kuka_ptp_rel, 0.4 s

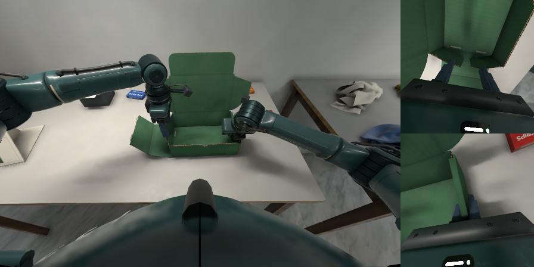R joints 53 35 -67 107 -143 84 -119, 507 -128 23, 47 2 -88, 3 -100 -1, 10. L joints 86 32 -91 94 86 -87 -27, 481 119 86, 2 -1 -100, -100 -1 -2, 58. Torso joints 330. Base. Head 0 49. Camera 102 1 475, 66 0 -75, 0 -100 0

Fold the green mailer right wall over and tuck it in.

R: PTP_REL {A1 1.82, A2 0.03, A3 0.76, A4 1.97, A5 1.66, A6 2.91, A7 0.34}
R: GRIP(0.0)
L: PTP_REL {A1 0.08, A2 0.29, A3 0.03, A4 0.61, A5 -0.07, A6 0.01, A7 0.32}
L: GRIP(60.0)
